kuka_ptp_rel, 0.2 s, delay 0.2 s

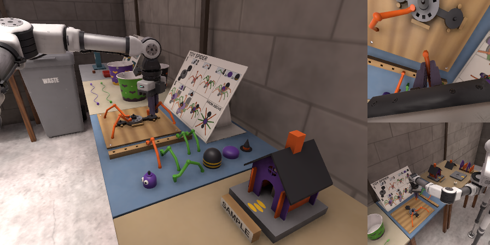R joints -67 109 96 96 71 82 -133, 740 169 97, 0 -1 -100, 96 29 0, 9. Torso joints 541. Base. Camera 315 -437 414, 62 64 -45, 72 -69 1

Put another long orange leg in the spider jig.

PTP_REL {A1 0.00, A2 -1.68, A3 1.90, A4 -2.15, A5 0.84, A6 -1.35, A7 -1.19}
GRIP(0.0)
